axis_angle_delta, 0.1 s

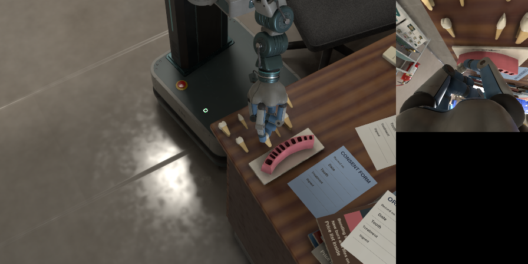R 522 -289 95, 46 -42 -78, 83 52 21, 0, tips 0 22 128, 18 0 160, 0 -18 96, -18 0 160. Base. Camera 1132 -944 1737, -39 27 -88, 62 78 -3

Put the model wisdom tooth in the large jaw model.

position: 0.6 -0.2 0.4; rotation: -0.53 0.53 0.66 9.8; thumb: 0.0 0.7 -0.7; index: -1.5 0.0 -0.7; middle: 0.0 -0.5 0.1; ring: 1.5 0.0 -0.7
